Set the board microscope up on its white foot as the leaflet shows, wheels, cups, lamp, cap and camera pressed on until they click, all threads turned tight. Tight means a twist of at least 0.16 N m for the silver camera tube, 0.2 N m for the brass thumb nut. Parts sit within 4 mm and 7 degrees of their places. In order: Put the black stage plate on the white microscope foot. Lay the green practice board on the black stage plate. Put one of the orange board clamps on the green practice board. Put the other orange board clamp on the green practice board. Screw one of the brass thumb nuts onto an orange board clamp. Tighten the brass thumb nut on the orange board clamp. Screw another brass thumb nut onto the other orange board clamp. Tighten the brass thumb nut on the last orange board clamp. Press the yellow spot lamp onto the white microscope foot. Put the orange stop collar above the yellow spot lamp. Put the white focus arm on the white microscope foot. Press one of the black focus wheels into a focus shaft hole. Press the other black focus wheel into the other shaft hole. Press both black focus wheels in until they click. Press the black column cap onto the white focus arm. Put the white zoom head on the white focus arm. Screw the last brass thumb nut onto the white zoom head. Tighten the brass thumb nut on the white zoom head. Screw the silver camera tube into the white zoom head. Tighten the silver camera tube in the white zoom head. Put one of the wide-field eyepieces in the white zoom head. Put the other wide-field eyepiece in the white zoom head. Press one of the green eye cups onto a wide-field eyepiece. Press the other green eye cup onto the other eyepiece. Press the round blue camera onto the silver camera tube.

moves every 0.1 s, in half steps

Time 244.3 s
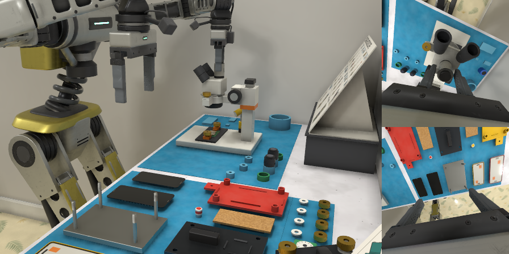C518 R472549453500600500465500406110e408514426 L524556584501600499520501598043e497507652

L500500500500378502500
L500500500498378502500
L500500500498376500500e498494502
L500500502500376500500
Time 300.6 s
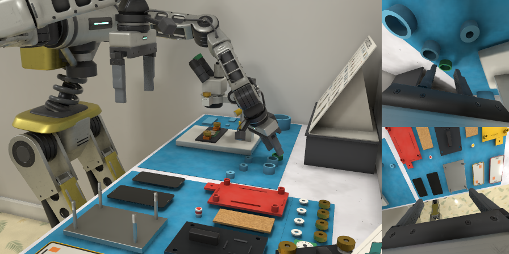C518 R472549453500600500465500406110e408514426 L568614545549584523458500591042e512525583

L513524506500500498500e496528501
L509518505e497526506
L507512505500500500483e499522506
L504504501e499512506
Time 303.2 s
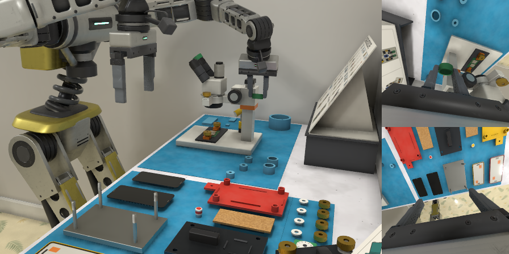C518 R472549453500600500465500406110e408514426 L552572556509595531404500527032e514506601

L500502498500500500500
hold
L504500499 B498500500
L510500498 B496500500
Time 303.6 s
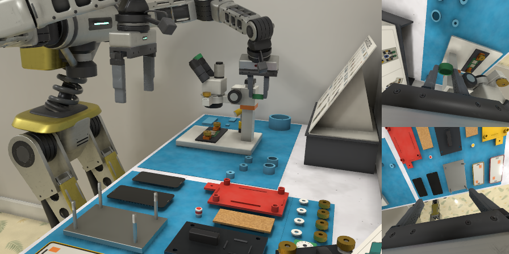C518 R471549453500600500465500406110e407514426 L553572555509595531404500527032e514506601

L513500494 B493500500
L517500492 B490500500
L524500491 B487500500
L526498490 B486500500
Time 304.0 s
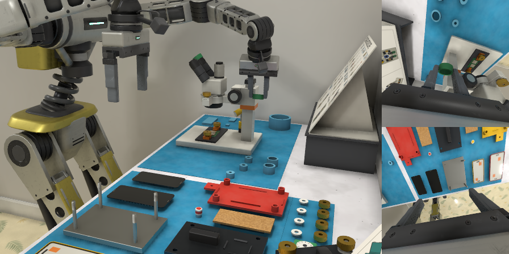C518 R467549454500600500465500406110e404514427 L553572555509595531404500527032e510507598

L526500490 B486500500
L526500490 B486500500
L526500490 B486500500
L524500491 B487500500
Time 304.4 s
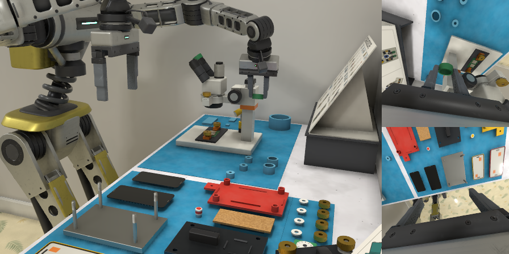C518 R462549457500600500465500406110e398514430 L552572555509595531404500527032e504509595

L519502493 B490500500
L515502494 B493500500
L509500495 B496500500
hold
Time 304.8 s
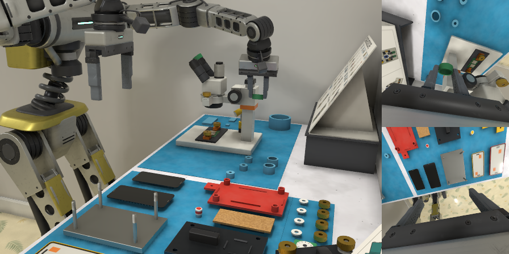C518 R459549458500600500465500406110e395514431 L552572555509595531404500527032e500511592

hold
hold
hold
hold
L487488506496488501500
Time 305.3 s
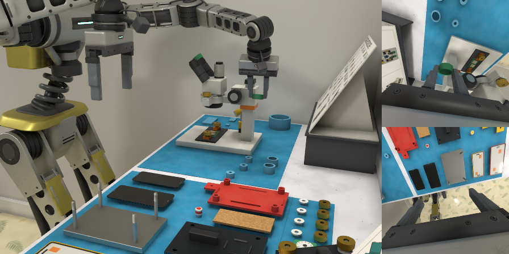C518 R459549458500600500465500406110e395514431 L553572555509595531404500527032e500511592

L472474514494472501500
L454458523488456502500
L437450531484442502500
L421440541478426499500e497458615
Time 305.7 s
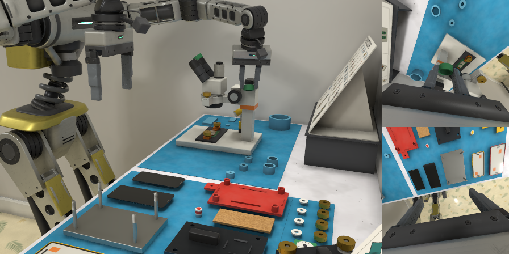C518 R459549457500600500465500406110e395514431 L543564560500597524400501498032e502505605

L408434549476414496500e484458633
L401432552475410492500e471466637
L401432554477410489500e458472633
L401434554480410487500e447476622
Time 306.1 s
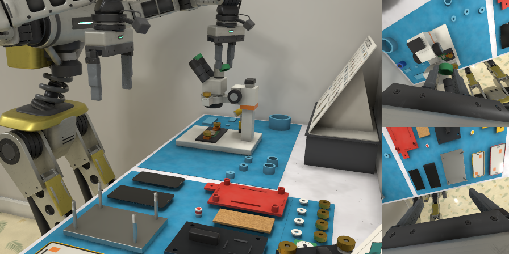C518 R459549458500600500465500406110e395514431 L524550570498600505421501439032e496498633

L401440556482416485500e441482608
L400452558488432486500e442492592
L407466557494452489500e446498577
L426496546497472495500
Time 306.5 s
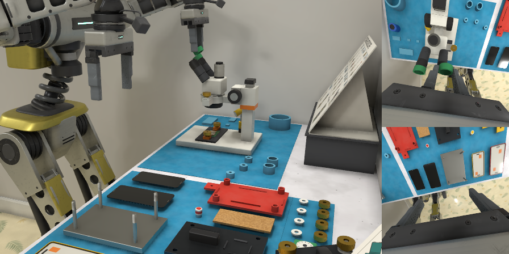C518 R459549458500600500465500406110e395514431 L503540582509600496460500408032e483495654

L451524531498488500500
L481538515
L504536503
L509522497502500500500
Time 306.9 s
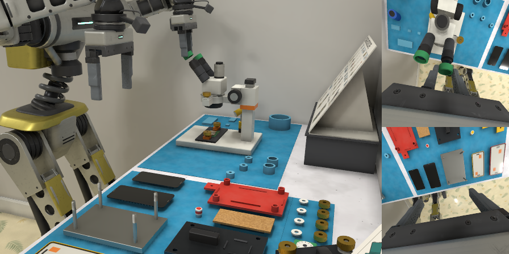C518 R459549458500600500465500406110e395514431 L497546586509599496465499406032e480499659

hold
hold
hold
L502500500500500500490
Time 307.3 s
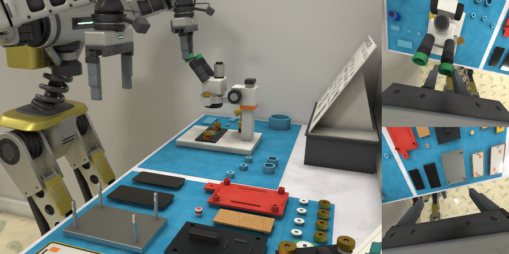C518 R459549458500600500465500406110e395514431 L498547585509599496465500406032e481499658

L504500499
L507504497
L507506497
L507508497
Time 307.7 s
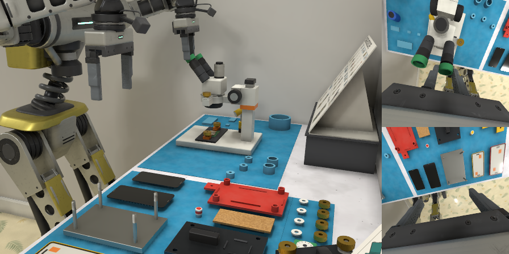C518 R459549458500600500465500406110e395514431 L499548585509599496465500406032e481499658

L507510497
L507510497
L508508499
L510512498
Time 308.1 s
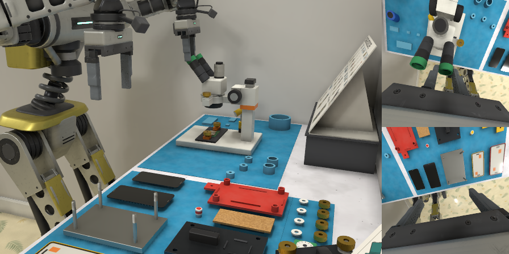C518 R459549458500600500465500406110e395514431 L499549585509600496465500407032e482500657

L513516496
L517520496
L519524495
L519524495
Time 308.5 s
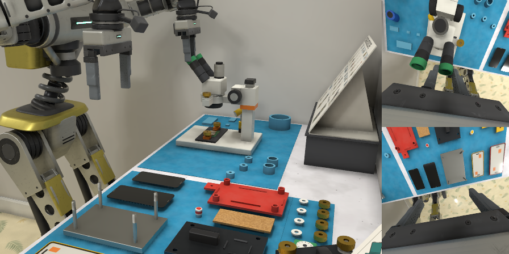C518 R458549458501600500465500406110e395514431 L500549584509600497465500406032e482500657

hold
hold
L514518498
L510512500
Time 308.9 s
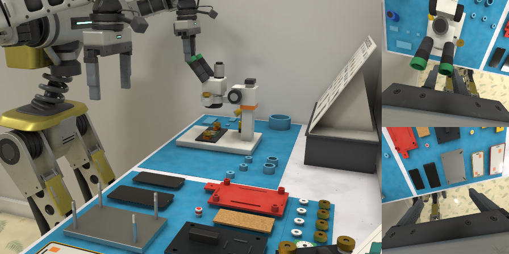C518 R458549458501600500465500406110e395514431 L500549585508600497465500406032e483500657

L506506501
L502502500498500498510
L502500500
hold
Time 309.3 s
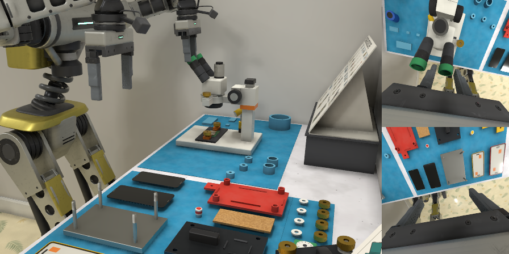C518 R459549458500600500465500407110e395514431 L500549585509600496464500407042e482500657

hold
L498496500
L498476502
L499452504500500500511
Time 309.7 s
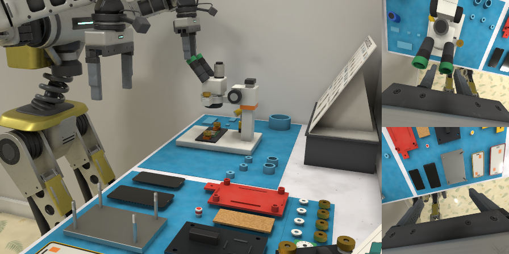C518 R459549458500600500465500406110e395514431 L500545585509599496465500406053e482500657

L508428513
L520420525e485476506
L536444542500502502500
L549484554502506502500
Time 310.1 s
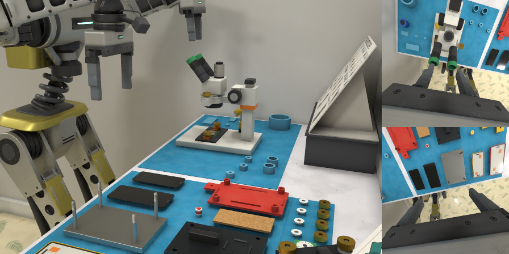C518 R459549457500600500465500406110e395514431 L505532591509600496463499407053e479496659

L563532566502508502500
L572564574502508502500
L574582576502510502500
L572590574504510503500
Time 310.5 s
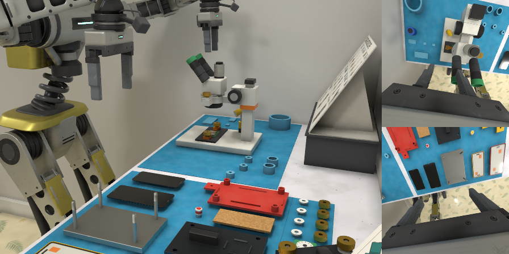C518 R459549458500600500465500406110e395514431 L518543605506600496458499409053e475505665

L570594571504510503500
L570596571502510502500
L570596569502512502500e504516499
L570598569502510502500e514510490
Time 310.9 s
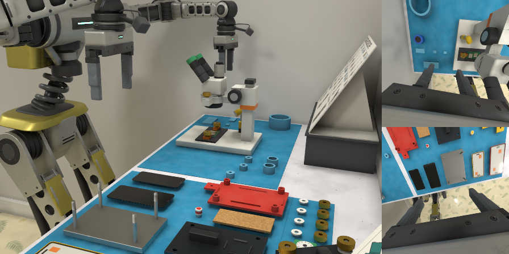C518 R459549458500600500465500406110e395514431 L534566622503600498450499413053e475510667

L570596569502510502500
L568598569504510503500
L569600567504510503500
L567600565502510500500
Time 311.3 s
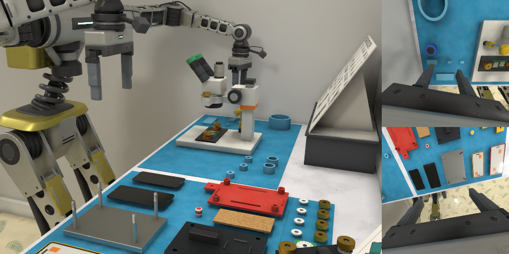C518 R459549458500600500465500406110e395514431 L549587637500600499444499417053e481514661

L560598558
L550594546500502498500
L533578525
L515556508
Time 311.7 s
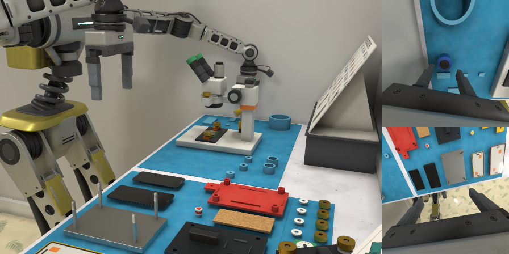C518 R459549458500600500465500406110e395514431 L557603646499600500443500418053e489524651

L504528499
L500510498
hold
hold
L502510500
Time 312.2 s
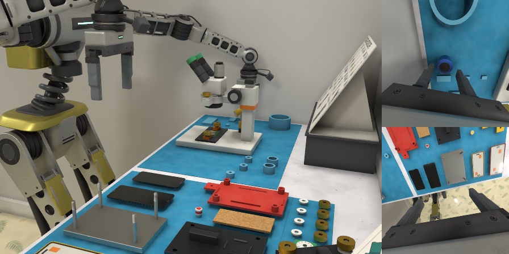C518 R459549458500600500465500406110e395514431 L557607646500600500443500418053e490526650

L504520501
L502530500500502502500
L502534500
L500534500e507516481
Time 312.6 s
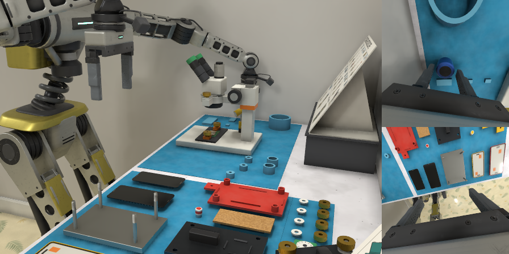C518 R459549458500600500465500406110e395514431 L558611646499600500442500419053e492529646

L500528500
L502516500
L502510498500500500482
hold
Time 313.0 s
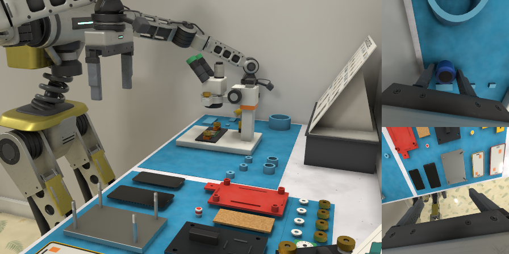C518 R459549458500600500465500406110e395514431 L558616646500600500442500419053e493532643

L500500500
hold
hold
L500498500500500500493
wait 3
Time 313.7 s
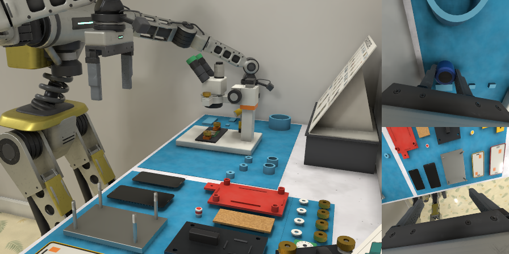C518 R459549458500600500465500406110e395514431 L558616646499600500442500419042e493532643

L497482495
L490464484
L476450460500506498500
L463442436500512500500
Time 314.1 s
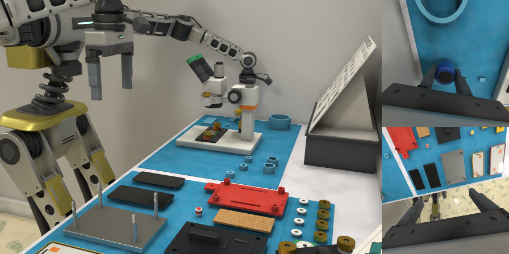C518 R459549458500600500465500406110e395514431 L555609640500600500440500420042e490526649

L457426423500520500500
Re500502500 L455412422500528500500e479450531
L456402427500534500500e480450523
L460396431500536500500
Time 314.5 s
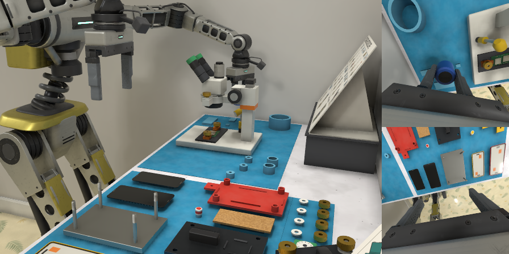C518 R459549458500600500465500406110e395514431 L546590624501600500424501434042e485515657

L461394434500536502500
L465390436500538502500
L465390438500538502500
L463390436500536500500
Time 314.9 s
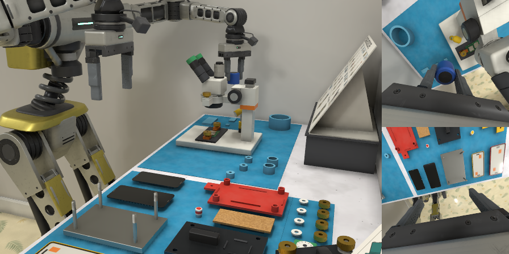C518 R459549458500600500465500406110e395514431 L538567611501600500410501457042e483509658

L461394434500536500500e509460481
L460398429500536500500
L459406425500530500500
L457420423500522500500
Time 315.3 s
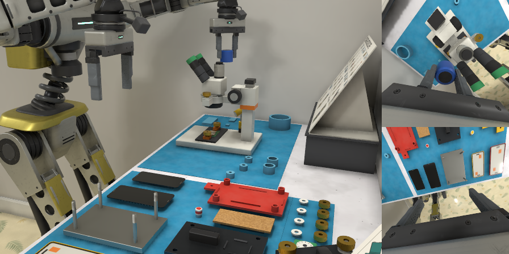C518 R459549458500600500465500406110e395514431 L529546595502600500402502479042e485501654

L460450429500514502500
L467482440
L478512460500502500500e509490481
L491526480
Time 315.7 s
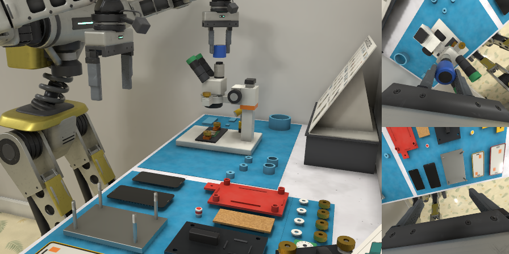C518 R459549458500600500465500406110e395514431 L524542585502600500401501484042e488497647

L497520495
hold
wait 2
L500500500500500500490
L502502498
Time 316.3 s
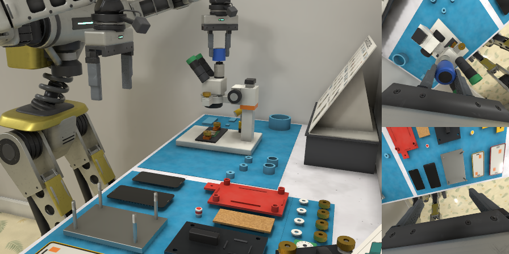C518 R459549458500600500465500406110e395514431 L523545584502600500401502484042e489497647

L503504496500500502500
L503508496
L500510498
L500510500
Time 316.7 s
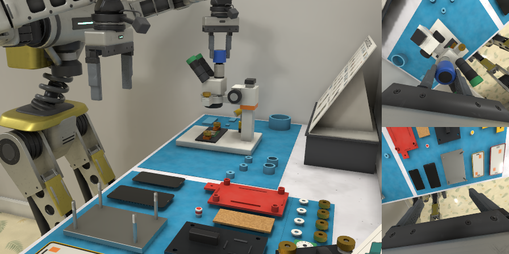C518 R459549458500600500465500406110e395514431 L524547584501600500401501484042e489498647

L500510500
L500512500
L500512500
L500516500
